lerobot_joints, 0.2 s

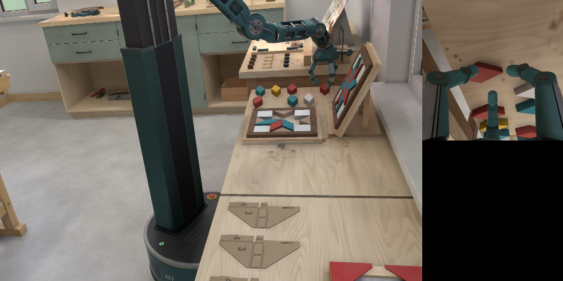R joints -52 33 54 18 -50 151, 393 438 54, 0 0 -100, -28 -96 0, 53, tips 0 -36 152, 30 17 152, -30 17 152. Torso joints 712. Base. Camera 964 -1175 635, -53 73 -43, 83 55 -11
{"j1.pos": -51.6, "j2.pos": 32.6, "j3.pos": 53.6, "j4.pos": 18.3, "j5.pos": -50.0, "j6.pos": 150.5, "grip.pos": 36, "thumb_x.pos": 0.0, "thumb_y.pos": -35.5, "thumb_z.pos": 152.4, "index_x.pos": 30.0, "index_y.pos": 17.3, "index_z.pos": 151.9, "middle_x.pos": -30.1, "middle_y.pos": 17.4, "middle_z.pos": 152.0, "t1.pos": 711.9, "forward.pos": 0.0, "left.pos": 0.0, "turn_left.pos": 0.0}

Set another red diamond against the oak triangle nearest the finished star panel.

{"j1.pos": -52.7, "j2.pos": 35.6, "j3.pos": 46.6, "j4.pos": 17.7, "j5.pos": -45.6, "j6.pos": 151.4, "grip.pos": 36, "thumb_x.pos": 0.0, "thumb_y.pos": -34.7, "thumb_z.pos": 152.5, "index_x.pos": 29.5, "index_y.pos": 17.3, "index_z.pos": 152.0, "middle_x.pos": -30.2, "middle_y.pos": 17.3, "middle_z.pos": 152.0, "t1.pos": 711.8, "forward.pos": 0.2, "left.pos": 0.0, "turn_left.pos": 0.0}
